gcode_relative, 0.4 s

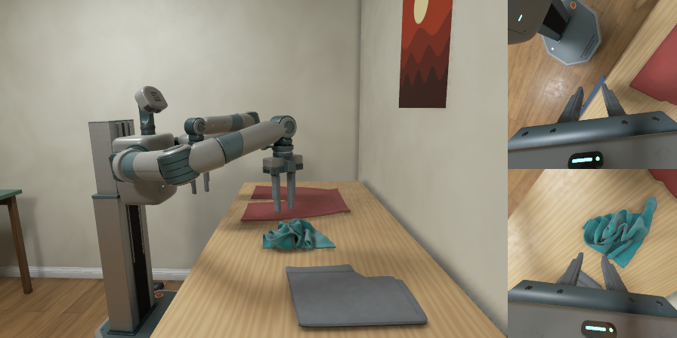R 672 -339 958, 0 0 -100, 74 67 0, 44. L 315 -116 958, 0 0 -100, 74 67 0, 44. Base. Camera 741 -1357 1276, -16 97 -18, 99 15 -4

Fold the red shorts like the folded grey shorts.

T2 G91 G1 X-0.1 Y0.5 Z0.3
M100 (base) 33.3 -60.8 11.4
